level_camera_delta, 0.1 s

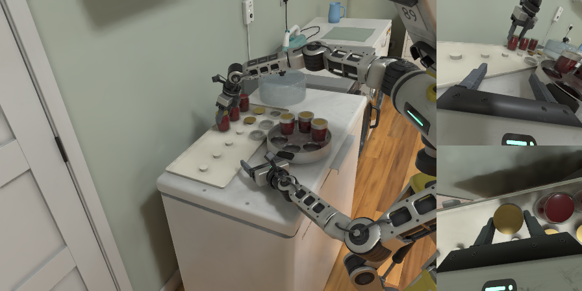R -53 701 1315, -32 93 19, 51 0 86, 59. L 56 721 1022, -40 9 91, 92 0 40, 90. Base. Camera 1619, -6 54 84, 99 10 0

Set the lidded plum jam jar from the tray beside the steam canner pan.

R505481486500496501488 L500500500500500500500 B500500500
